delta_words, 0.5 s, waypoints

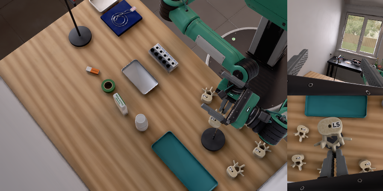R 219 1427 503, -25 91 -33, -80 0 60, 6. L 153 1126 456, -81 -24 53, 55 -4 83, 110. Camera 1657, -5 93 37, 100 6 0

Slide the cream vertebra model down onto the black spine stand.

R right 15 down 8 near 9 tipaway 0 close 5 L right 0 tipaway 0
